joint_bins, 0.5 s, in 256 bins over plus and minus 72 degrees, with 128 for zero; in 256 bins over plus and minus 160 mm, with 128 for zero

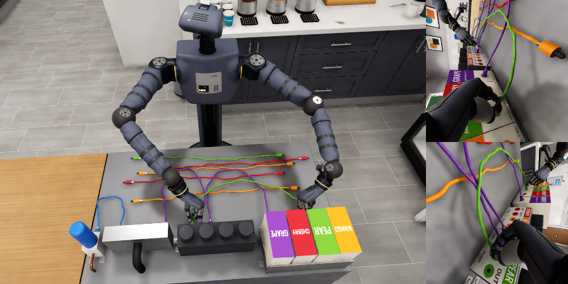R joints 92 27 -116 73 100 -23 -63, 700 -97 925, 62 -13 -77, -1 98 -18, 0, tips 16 37 125, 16 55 126, 6 44 70, -10 41 62, -21 40 57. L joints 71 51 -80 52 130 -52 -124, 695 388 922, 62 4 -79, -1 100 4, 0, tips 14 -44 122, 15 -62 127, 7 -45 63, -10 -42 56, -22 -42 51. Torso joints 723. Base. Camera 1167 -15 2052, -62 2 -79, 5 100 -2

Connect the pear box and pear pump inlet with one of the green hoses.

133 131 126 134 124 127 136 20 127 118 130 126 138 129 128 128 132 128 128 130 128 128 130 132 134 124 141 120 133 140 24 125 159 141 122 97 143 127 128 135 129 129 133 128 129 133 128 128 128 128
